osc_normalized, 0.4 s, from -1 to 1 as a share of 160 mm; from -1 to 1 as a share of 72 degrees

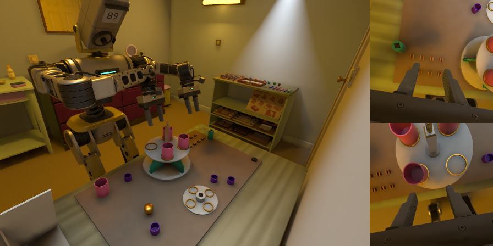R 369 43 187, 28 -2 -96, -6 -100 0, 52. L 428 249 192, 42 -7 -91, -15 -99 0, 42. Base. Camera 883 -454 547, -52 72 -46, 79 61 6

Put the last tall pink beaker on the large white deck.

[0.003, -0.526, -0.128, 0.003, 0.066, 0.002, 0.05, 0.000, 0.000, 0.000, 0.000, 0.000, 0.000, 0.24, 0.000, 0.000, 0.000]
